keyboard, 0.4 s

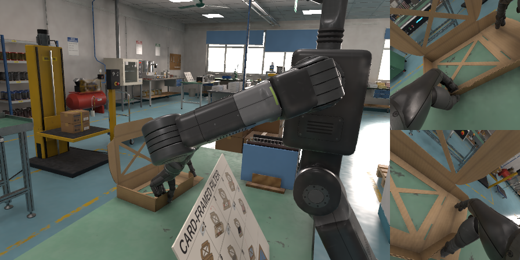R -34 469 1150, 12 99 0, -80 9 60, 96, tips 15 -13 123, 24 106 124, 6 106 126, -10 40 66, -22 40 59. L -82 484 925, 19 98 3, 88 -15 -46, 0, tips 13 -40 123, 20 -50 124, 6 -51 123, -10 -43 56, -22 -41 51. Base. Camera 502, 1 23 97, 100 -4 0

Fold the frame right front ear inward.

R> a35 s35 k6 e1 j5
